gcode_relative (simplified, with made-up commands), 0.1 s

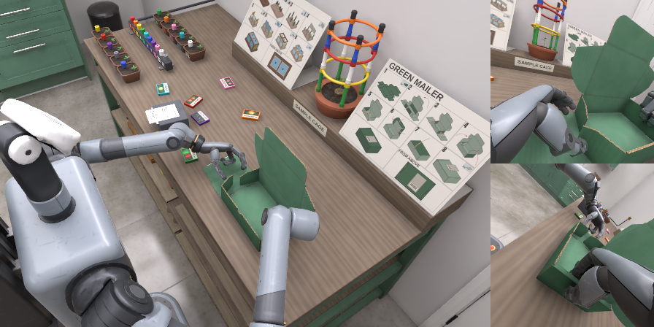R 530 -98 850, 11 -3 -99, 5 100 -2, 4, tips 17 36 123, 24 56 125, 6 57 124, -13 42 57. L 540 177 850, 7 -82 -56, -99 -1 -10, 59, tips 17 -9 124, 27 -85 125, 6 -85 124, -13 -40 67. Base. Camera 144 -531 1819, 35 56 -75, 86 -51 2

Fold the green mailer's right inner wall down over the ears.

T1 G91 G1 X0.0 Y0.0 Z0.0 A0.0 B0.0 C0.0 S0.0
T2 G91 G1 X-0.2 Y-11.8 Z-2.1 A0.0 B0.0 C0.0 S88.1
T2 M100 (thumb) 0.0 5.6 0.1
T2 M100 (index) 0.3 -3.8 0.1
T2 M100 (middle) 0.0 -5.8 0.1
